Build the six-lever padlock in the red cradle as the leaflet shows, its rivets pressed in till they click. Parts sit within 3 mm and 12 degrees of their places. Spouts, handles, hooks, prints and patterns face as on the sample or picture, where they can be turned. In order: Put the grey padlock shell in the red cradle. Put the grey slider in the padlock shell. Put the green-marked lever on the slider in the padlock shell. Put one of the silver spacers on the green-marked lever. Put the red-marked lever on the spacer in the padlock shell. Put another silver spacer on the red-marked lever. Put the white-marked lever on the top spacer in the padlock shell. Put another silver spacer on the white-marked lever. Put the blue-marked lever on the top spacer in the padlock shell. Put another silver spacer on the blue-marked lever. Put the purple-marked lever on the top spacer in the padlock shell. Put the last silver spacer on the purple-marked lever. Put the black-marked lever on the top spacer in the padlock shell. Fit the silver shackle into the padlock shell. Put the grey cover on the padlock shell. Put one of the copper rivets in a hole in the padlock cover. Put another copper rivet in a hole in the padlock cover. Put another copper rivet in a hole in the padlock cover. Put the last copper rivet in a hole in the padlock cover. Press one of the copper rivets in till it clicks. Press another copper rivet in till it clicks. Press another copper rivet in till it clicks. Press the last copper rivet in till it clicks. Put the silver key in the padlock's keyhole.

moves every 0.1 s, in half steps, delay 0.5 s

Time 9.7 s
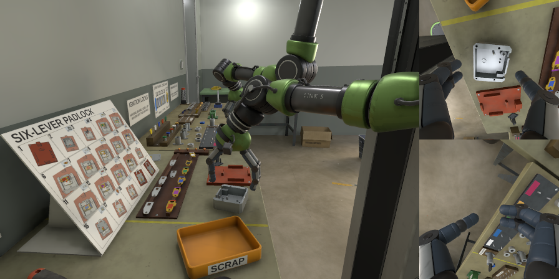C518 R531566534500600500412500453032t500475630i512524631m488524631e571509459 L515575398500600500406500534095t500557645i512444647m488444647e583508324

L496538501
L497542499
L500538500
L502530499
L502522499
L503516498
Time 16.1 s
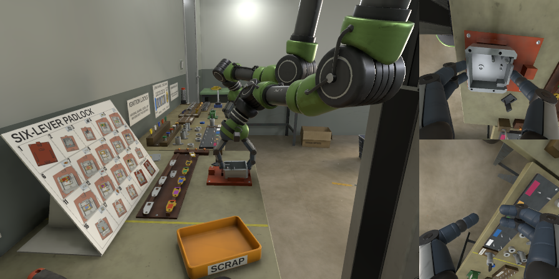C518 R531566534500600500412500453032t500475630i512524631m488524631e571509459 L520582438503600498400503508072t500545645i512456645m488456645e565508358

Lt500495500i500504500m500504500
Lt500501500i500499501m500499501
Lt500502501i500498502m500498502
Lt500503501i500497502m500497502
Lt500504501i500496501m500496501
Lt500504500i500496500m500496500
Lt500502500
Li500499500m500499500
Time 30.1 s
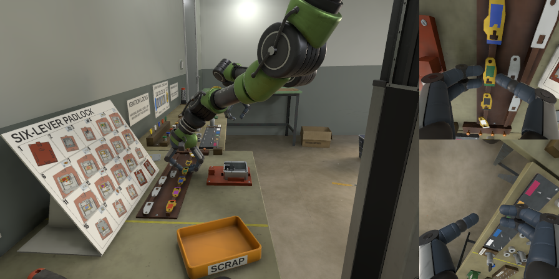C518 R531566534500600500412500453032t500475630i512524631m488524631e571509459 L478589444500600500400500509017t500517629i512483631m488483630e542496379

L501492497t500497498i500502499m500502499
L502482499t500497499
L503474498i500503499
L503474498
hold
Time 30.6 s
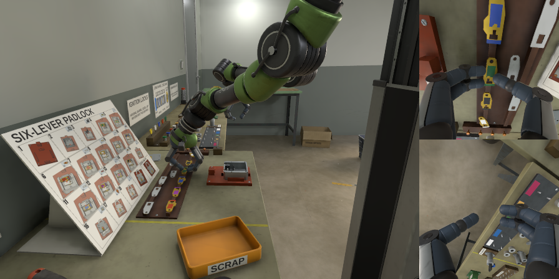C518 R531566534500600500412500453032t500475630i512524631m488524631e571509459 L478589444500600500400500509011t500514629i512486630m488486630e542496379

hold
hold
hold
L508478497
L523462494
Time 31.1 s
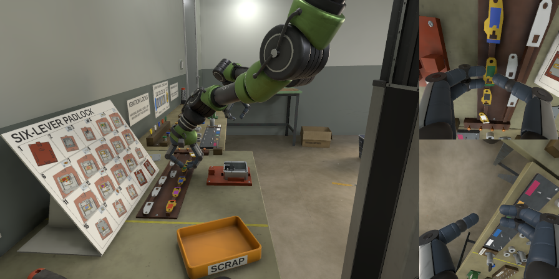C518 R531566534500600500412500453032t500475630i512524631m488524631e571509459 L478586444500600500400500509010t500514629i512486630m488487630e543497378

L560458488500498500500
L598468481500496500500
L628482478
L641492476500496500500
L646496475500496500500
L643500475500494500500
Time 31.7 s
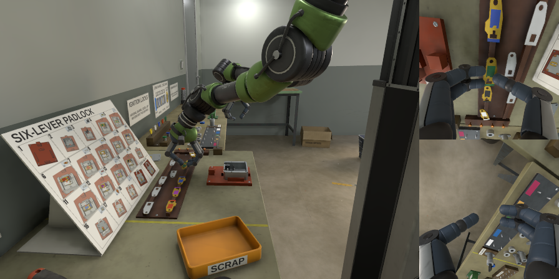C518 R531566534500600500412500453032t500475630i512524631m488524631e571509459 L479583444500600500400500508010t500514629i512486630m488487630e545498376

L623504478
L597506482
L560506488
hold
hold
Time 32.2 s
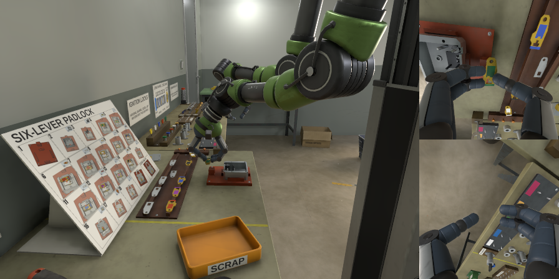C518 R531566534500600500412500453032t500475630i512524631m488524631e571509459 L501579440500600500400500506010t500514629i512486630m488487630e558506364

hold
hold
L502504499
L502508499500498500500
L502512499
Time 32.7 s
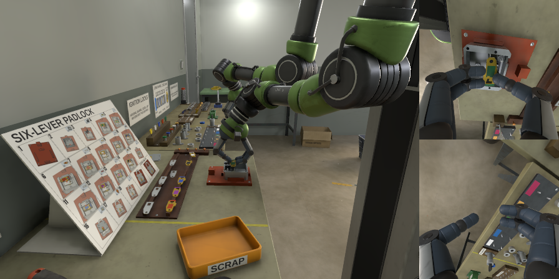C518 R531566534500600500412500453032t500475630i512524631m488524631e571509459 L519580437500600500400500504010t500514629i512486630m488487630e565508357

L502512499
L502514499
L502516499
L502514499
hold
hold
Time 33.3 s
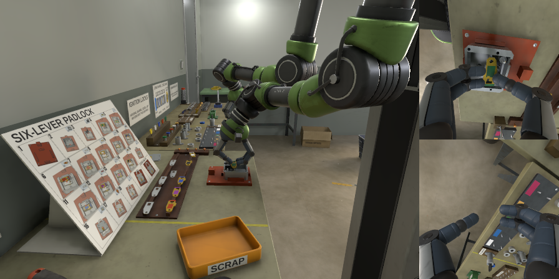C518 R531566534500600500412500453032t500475630i512524631m488524631e571509459 L519581437500600500400500503010t500514629i512486630m488487630e565508357

hold
hold
Lt500498499i500501500m500501500
Lt500499500i500501500m500501500
Lt500502500i500498500m500498500
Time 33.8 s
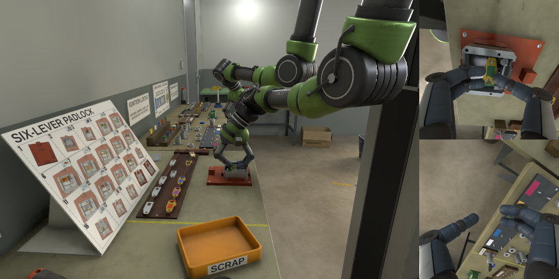C518 R531566534500600500412500453032t500475630i512524631m488524631e571509459 L519584438500600500400500503010t500514629i512486630m488487630e565508358

Lt500503500i500497500m500497500
Lt500504500i500496500m500496500
hold
Lt500503500m500498500
hold
hold
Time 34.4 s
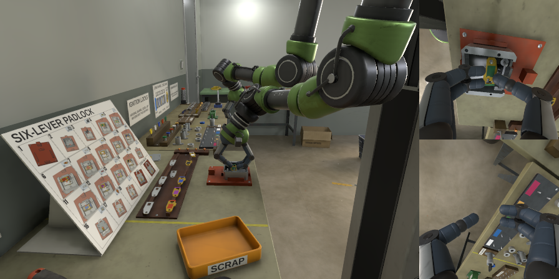C518 R531566534500600500412500453032t500475630i512524631m488524631e571509459 L519584438500600500400500503012t500515629i512486630m488486630e565508358

hold
hold
Li500499500
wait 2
L503486498t500501500i500499500m500498500
L499476496
L482468481
L458472461499500503500
L431480438
L410488421
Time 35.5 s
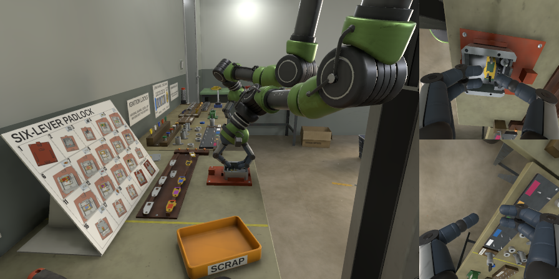C518 R531566534500600500412500453032t500475630i512524631m488524631e571509459 L519584438500600500400500503020t500519629i512482630m488482630e565508358

L397494413501500504500
L392498409
L391498408499500506500
L392498407499500506500
L392498407
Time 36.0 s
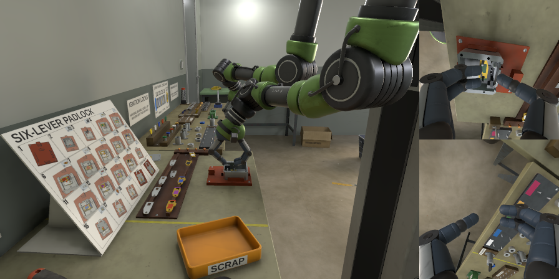C518 R531566534500600500412500453032t500475630i512524631m488524631e571509459 L514580433499600500400499503022t500520629i512481630m488481630e565508354

L392498407501500504500
L392498407499500506500
L389498406500500507500
L391500408
L394504410
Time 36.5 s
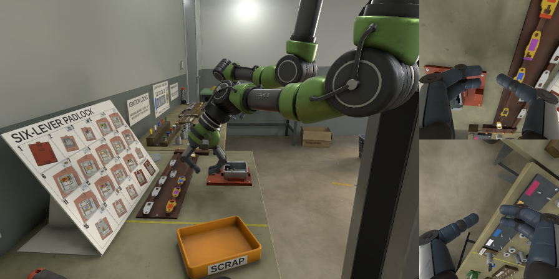C518 R531566534500600500412500453032t500475630i512524631m488524631e571509459 L493579416498600500400498503023t500520629i512481630m488481630e564509348

L416514427501500504500
L439522447
L468522468
hold
hold
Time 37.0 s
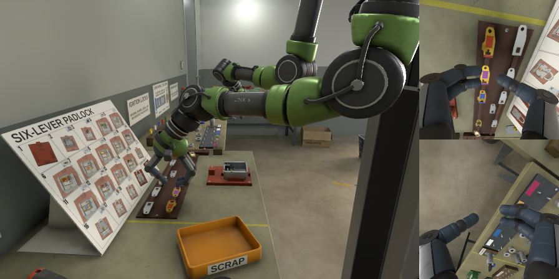C518 R531566534500600500412500453032t500475630i512524631m488524631e571509459 L472579399495600500400495503023t500520629i512481630m488481630e561509347

hold
hold
L501514497498500501500
L501526497
L501532497
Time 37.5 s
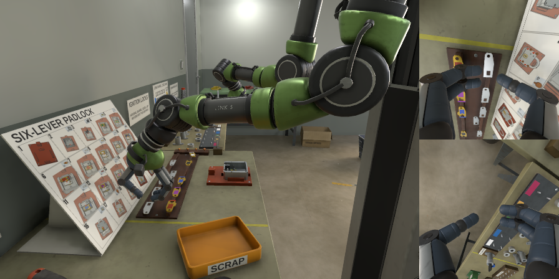C518 R531566534500600500412500453032t500475630i512524631m488524631e571509459 L460583389494600501400494503023t500520629i512481630m488481630e555508348

L502530499
L502522499
L502514499
L502506499
hold
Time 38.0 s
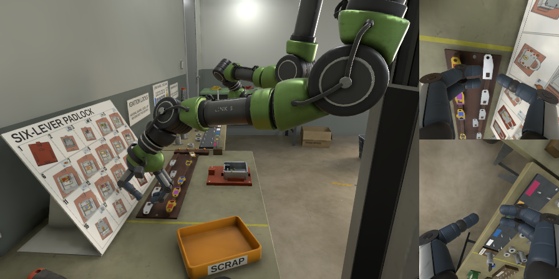C518 R531566534500600500412500453032t500475630i512524631m488524631e571509459 L459585388493600500400493504023t500520629i512481630m488481630e555508348

hold
hold
Lt500496500i500505500m500504500
hold
Lt500496500
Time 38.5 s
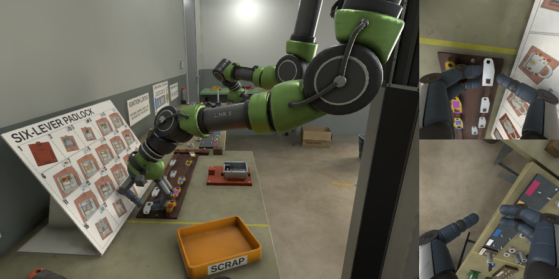C518 R531566534500600500412500453032t500475630i512524631m488524631e571509459 L459589389493600500400493504023t500520629i512481630m488481630e553508349

Lt500496500i500505500m500504500
Lt500496500i500505500m500504500
Lt500496500m500504500
Lt500501500i500499500m500499500
Lt500499499i500501499m500500499
Lt500498498m500501499
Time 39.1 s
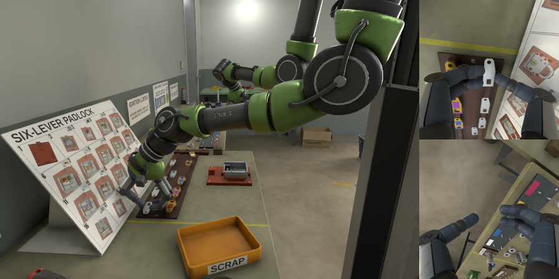C518 R531566534500600500412500453032t500475630i512524631m488524631e571509459 L459589389493600500400493504015t500517629i512485630m488484630e553508349

Lt500496498i500503499m500503499
L501496497
L502490499
L502484499i500504498
L502476499
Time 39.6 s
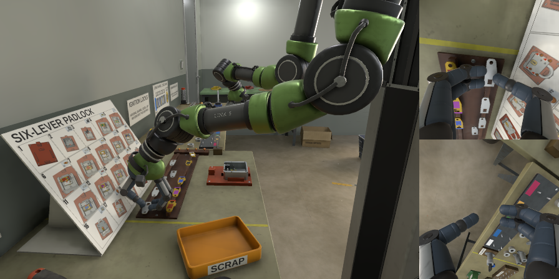C518 R531566534500600500412500453032t500475630i512524631m488524631e571509459 L459589389493600500400493504010t500514629i512488630m488486630e554508349

L502476499
hold
L503490498
hold
hold
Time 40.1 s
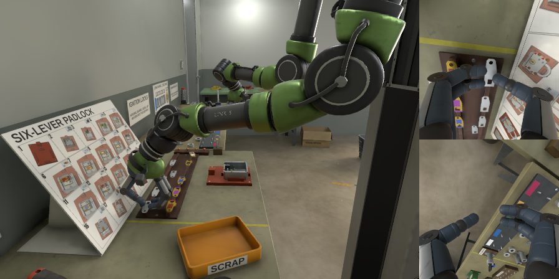C518 R531566534500600500412500453032t500475630i512524631m488524631e571509459 L459588389493600500400493503009t500514629i512488630m488487630e554508349

hold
L507480503
L518464512
L547460536501502497500
L578468560
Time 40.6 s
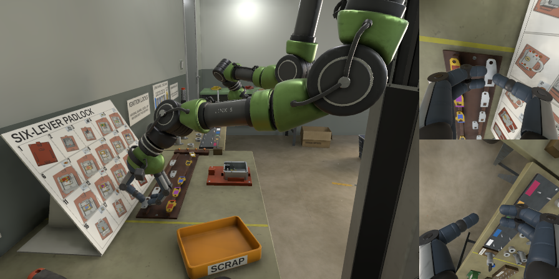C518 R531566534500600500412500453032t500475630i512524631m488524631e571509459 L459585389493600500400493504009t500514629i512488630m488487630e555508349

L602482578
L613492587499500496500
L618496591
L618498591501500494500
L617498592
L617498592501500494500
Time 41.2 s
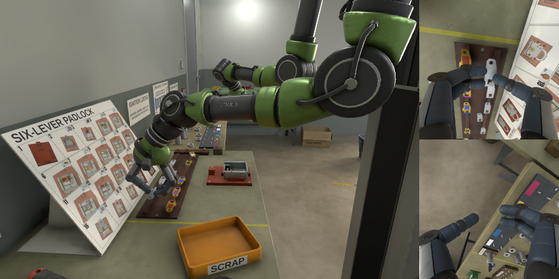C518 R531566534500600500412500453032t500475630i512524631m488524631e571509459 L465580393493600500400493504009t500514629i512488630m488487630e558508348

L618500591501500494500
L618500591
L618500591501502494500
L613500590
L598504576
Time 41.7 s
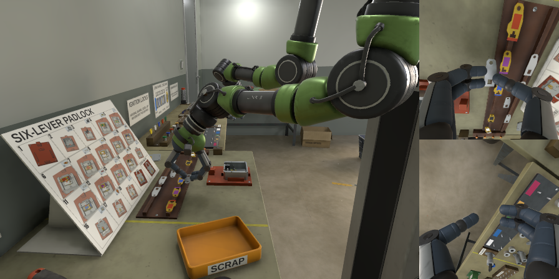C518 R531566534500600500412500453032t500475630i512524631m488524631e571509459 L487579411496600500400496504009t500514629i512488630m488487630e564509347

L577508559499500496500
L548506535501500497500
L526504516
hold
hold
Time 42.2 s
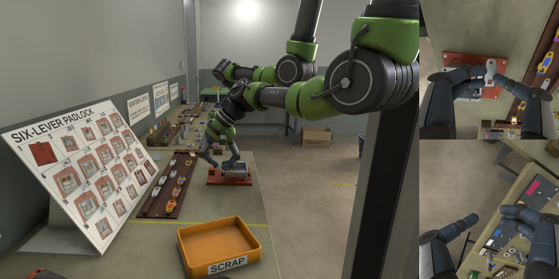C518 R531566534500600500412500453032t500475630i512524631m488524631e571509459 L509579429498600500400498505009t500514629i512488630m488487630e565509352

hold
hold
L502504499502500499500
L500508500
L502510499
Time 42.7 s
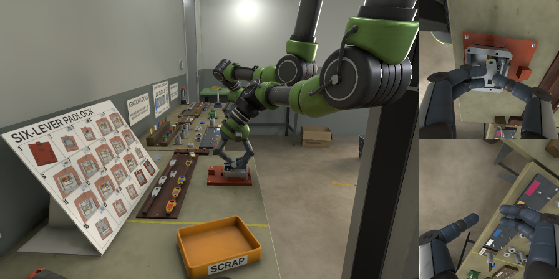C518 R531566534500600500412500453032t500475630i512524631m488524631e571509459 L519581437500600500400500505009t500514629i512488630m488487630e566508356

L502512499
L502514499
L502516499
L502514499
hold
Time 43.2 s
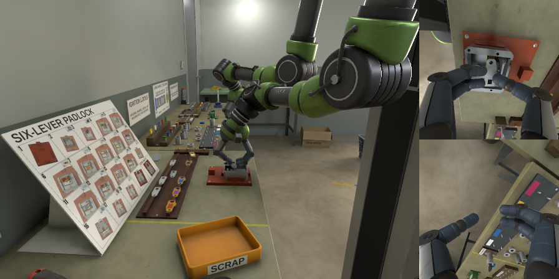C518 R531566534500600500412500453032t500475630i512524631m488524631e571509459 L519582437500600500400500505009t500514629i512488630m488487630e565508356

hold
hold
hold
Lt500498499i500502499m500501499
Lt500499500i500501500m500501500
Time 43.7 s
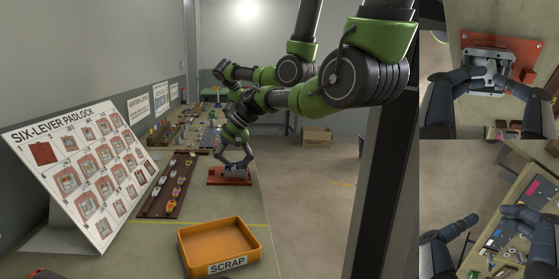C518 R531566534500600500412500453032t500475630i512524631m488524631e571509459 L519584437500600500400500505009t500514629i512488630m488487630e565508357

Lt500502500i500498500m500498500
Lt500503500i500497500m500497500
Lt500505500i500495500m500495500
Lt500505500i500494500m500495500
L502498496
hold
Li500498500
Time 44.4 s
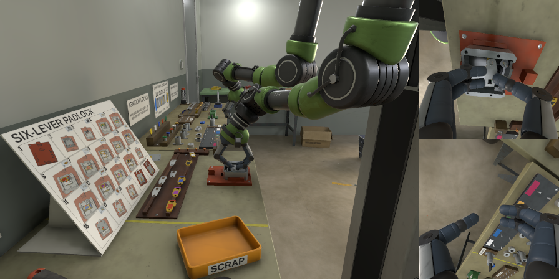C518 R531566534500600500412500453032t500475630i512524631m488524631e571509459 L519585437500600500400500505010t500514629i512488630m488487630e565508357

hold
hold
hold
Rt500492500i500508500m500508500 L502486499t500499500i500501500
L498476494t500497499i500503499m500502500
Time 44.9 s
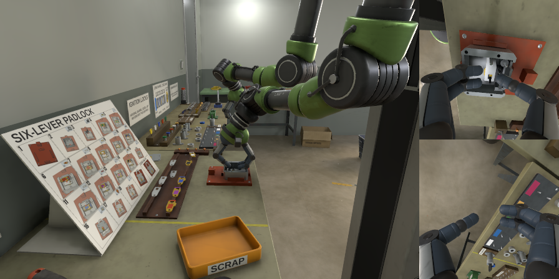C518 R531566534500600500412500453032t500475630i512524631m488524631e571509459 L519584437500600500400500505021t500520629i512482630m488481630e565508357

Rt500493500 L484468480t500499500i500501500m500500501
Ri500503500m500503500 L463470460
L439478435
L419488415500502500500
L409496403
L405498398
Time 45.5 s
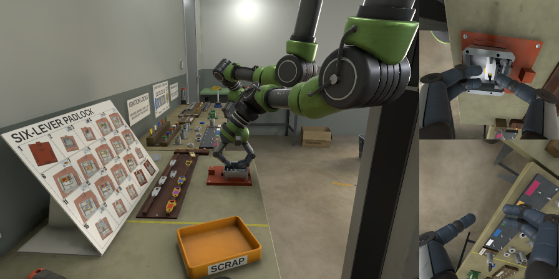C518 R531566534500600500412500453045t500468630i512530631m488530631e571509459 L519583437500600500400500505020t500519629i512482630m488482630e565508357

L404498396498502501500
L404498396499502503500
L404498396
L404500396499502503500
L404502396
